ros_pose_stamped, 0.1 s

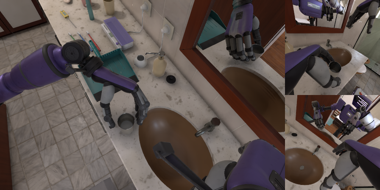R 680 30 290, 0 0 -100, 100 0 0, 168, tips 26 -19 216, 37 182 218, 7 183 219, -22 184 213, -49 181 180. L 564 355 77, -27 -68 -68, -93 37 0, 90, tips 27 -24 218, 36 -139 219, 7 -141 219, -22 -139 213, -48 -142 191. Camera 471 115 780, 27 39 -88, 85 -52 4
right_pose: {position: {x: 0.6799, y: 0.0296, z: 0.2896}, orientation: {x: -0.707, y: -0.707, z: 0.001, w: 0.000}}
right_gripper: {position: 0.1680}
right_thumb: {thumb_x: 0.0262, thumb_y: -0.0185, thumb_z: 0.2162}
right_index: {index_x: 0.0369, index_y: 0.1824, index_z: 0.2183}
right_middle: {middle_x: 0.0069, middle_y: 0.1832, middle_z: 0.2193}
right_ring: {ring_x: -0.0219, ring_y: 0.1839, ring_z: 0.2128}
right_little: {little_x: -0.0491, little_y: 0.1808, little_z: 0.1800}
left_pose: {position: {x: 0.5641, y: 0.3549, z: 0.0773}, orientation: {x: 0.513, y: -0.760, z: 0.222, w: 0.330}}
left_gripper: {position: 0.0896}
left_thumb: {thumb_x: 0.0268, thumb_y: -0.0245, thumb_z: 0.2177}
left_index: {index_x: 0.0364, index_y: -0.1394, index_z: 0.2194}
left_middle: {middle_x: 0.0072, middle_y: -0.1411, middle_z: 0.2193}
left_ring: {ring_x: -0.0216, ring_y: -0.1386, ring_z: 0.2128}
left_little: {little_x: -0.0480, little_y: -0.1418, little_z: 0.1909}

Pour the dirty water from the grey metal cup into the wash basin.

right_pose: {position: {x: 0.6801, y: 0.0295, z: 0.2895}, orientation: {x: -0.707, y: -0.707, z: 0.000, w: 0.000}}
right_index: {index_x: 0.0369, index_y: 0.1823, index_z: 0.2183}
right_middle: {middle_x: 0.0069, middle_y: 0.1831, middle_z: 0.2193}
right_ring: {ring_x: -0.0220, ring_y: 0.1838, ring_z: 0.2128}
right_little: {little_x: -0.0491, little_y: 0.1807, little_z: 0.1801}
left_pose: {position: {x: 0.5633, y: 0.3528, z: 0.0750}, orientation: {x: 0.513, y: -0.760, z: 0.221, w: 0.331}}
left_gripper: {position: 0.0872}
left_thumb: {thumb_x: 0.0258, thumb_y: -0.0245, thumb_z: 0.2177}
left_index: {index_x: 0.0364, index_y: -0.1375, index_z: 0.2194}
left_middle: {middle_x: 0.0072, middle_y: -0.1401, middle_z: 0.2193}
left_ring: {ring_x: -0.0217, ring_y: -0.1383, ring_z: 0.2127}
left_little: {little_x: -0.0479, little_y: -0.1414, little_z: 0.1909}
